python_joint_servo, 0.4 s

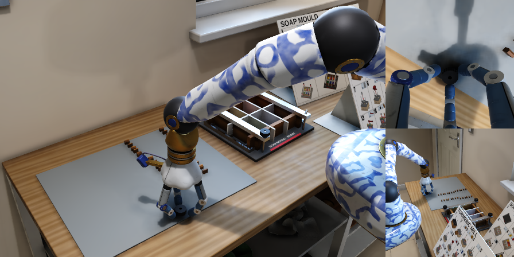R joints -74 61 -42 90 51 48 106, 422 377 21, 2 2 -100, -7 -100 -2, 34, tips 0 -25 146, 21 12 147, -22 13 147. Torso joints 506. Base. Camera -46 839 662, 57 -62 -54, -73 -68 1
arm.servo_j([-1.291, 1.063, -0.728, 1.570, 0.888, 0.839, 1.851])
arm.gripper.move(0.034)
arm.move_thumb(0.000, -0.025, 0.146)
arm.move_index(0.021, 0.012, 0.147)
arm.move_middle(-0.022, 0.013, 0.147)
torso.move(0.506)
base.move(0.000, 0.000, 0.000)

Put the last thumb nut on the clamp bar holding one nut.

arm.servo_j([-1.290, 1.065, -0.726, 1.570, 0.891, 0.835, 1.849])
arm.gripper.move(0.025)
arm.move_thumb(0.000, -0.021, 0.146)
arm.move_index(0.017, 0.010, 0.147)
arm.move_middle(-0.017, 0.010, 0.147)
